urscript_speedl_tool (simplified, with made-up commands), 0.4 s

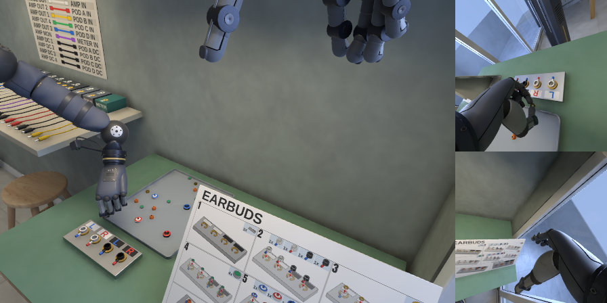R 47 36 235, 0 100 0, 93 0 37, 96, tips 15 -12 123, 21 106 124, 4 106 125, -13 107 122, -28 104 102. L -294 568 626, 0 100 1, -10 -1 99, 0, tips 17 -34 107, 19 -56 108, 7 -43 68, -10 -41 61, -22 -40 55. Base. Camera 618, 3 49 87, 100 -6 0

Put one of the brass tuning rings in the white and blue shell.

right: speedl(in_tool([0.000, 0.000, 0.000, 0.00, 0.00, 0.00]), a=5)
right: rq_move(0)
right: set_thumb([0.000, 0.000, 0.000])
right: set_index([0.000, 0.000, 0.000])
right: set_middle([0.000, 0.000, 0.000])
right: set_ring([0.000, 0.000, 0.000])
right: set_little([0.000, 0.000, 0.000])
left: speedl(in_tool([0.124, -0.087, 0.008, 0.01, 0.00, 0.32]), a=5)
left: rq_move(255)
left: set_thumb([0.000, 0.000, 0.000])
left: set_index([0.000, 0.000, 0.000])
left: set_middle([0.000, 0.000, 0.000])
left: set_ring([0.000, 0.000, 0.000])
left: set_little([0.000, 0.000, 0.000])
set_base([0.000, 0.000, 0.000])
